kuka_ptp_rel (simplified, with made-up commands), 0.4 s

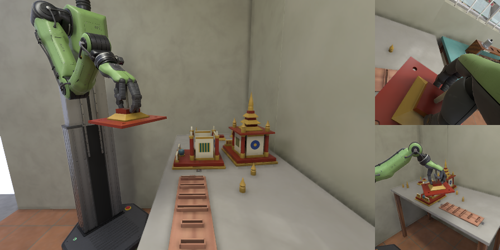R joints 21 -4 100 -85 -6, 579 -117 312, -1 1 -100, 99 11 -1, 46, tips 16 16 124, 24 78 125, 6 78 125, -10 35 64. Torso joints 927. Base. Camera 1066 -399 354, -64 74 -19, 76 65 -3

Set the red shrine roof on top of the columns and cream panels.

PTP_REL {A1 -0.07, A2 -0.03, A3 0.26, A4 -0.18, A5 -0.20}
GRIP(31.5)
SET_base({forward 0.1, left 0.0, turn_left 12.57})
